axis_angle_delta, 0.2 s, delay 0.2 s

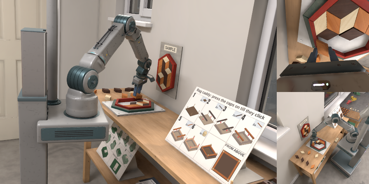R 450 452 76, -7 26 -96, -74 -66 -13, 38. Base. Camera -51 -1260 585, 28 92 -27, 96 -26 9

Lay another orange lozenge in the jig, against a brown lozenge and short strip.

position: 0.1 0.1 -0.1; rotation: -0.97 -0.24 -0.01 8.3; gripper: 2.9
base: 0.0 0.0 0.0
